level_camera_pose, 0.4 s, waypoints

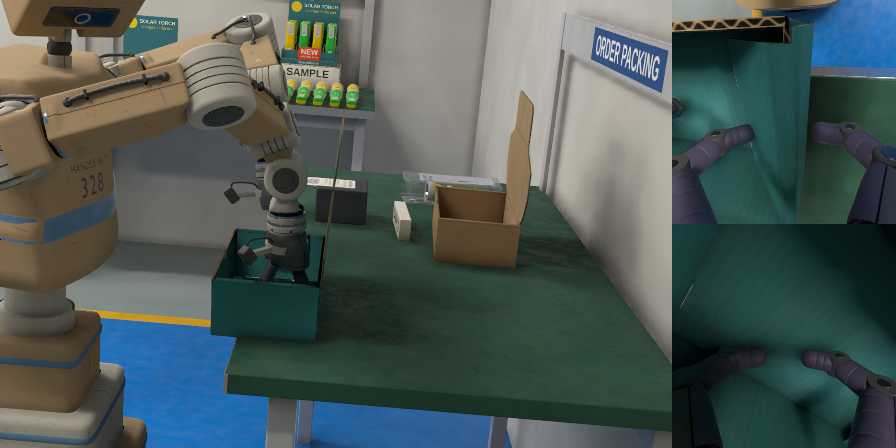R -32 565 1521, 7 100 6, -62 -1 79, 29, tips 0 -23 130, 0 22 130. L -57 532 1695, 14 97 -22, 2 22 97, 48, tips 0 31 130, 0 -33 132. Base. Camera 1347, 2 26 97, 100 -8 0
R492641630507600506438499579029t500500500i500500500 L486633674514597478502522597048t500500500i500500500 B500500500

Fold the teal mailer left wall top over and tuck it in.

R492643630507600506440500580037t500500501i500508505 L488637676532595496503503600045i500504499 B500499500
